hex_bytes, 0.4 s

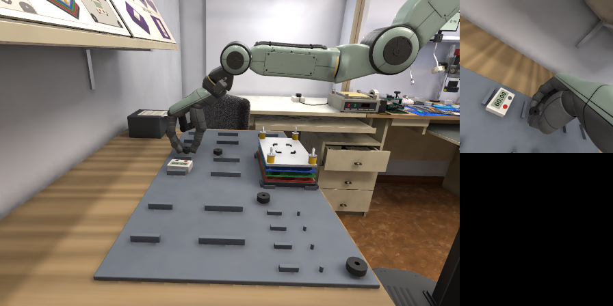R -110 241 677, 0 100 0, -97 0 24, 17, tips 20 38 148, 31 73 150, 8 75 150, -14 50 69. Base. Camera 281, 1 36 93, 100 -3 0

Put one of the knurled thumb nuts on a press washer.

7675EA5C47F27FC657FAC80080080080080080080080080080080B7EC800800800
